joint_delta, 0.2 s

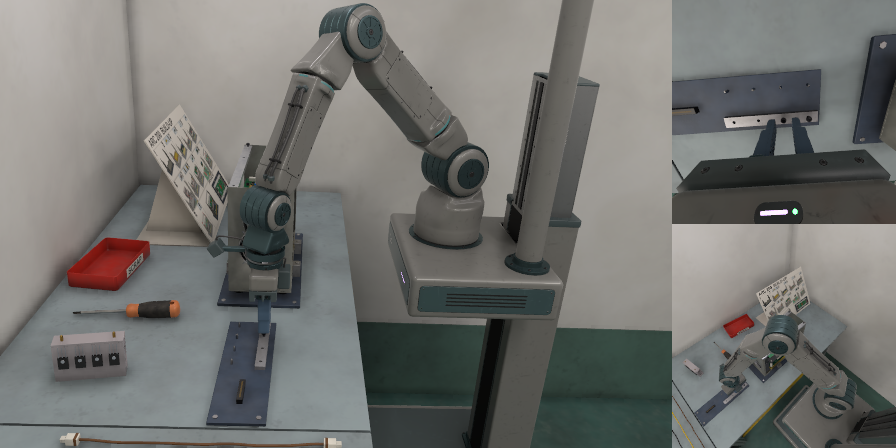R joints -22 40 17 111 -21 32 53, 447 277 43, 0 0 -100, 0 -100 0, 22. Torso joints 505. Base. Camera 388 1250 639, -6 -92 -38, -100 4 6

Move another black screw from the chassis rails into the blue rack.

R503494503501502504497500 B500500500
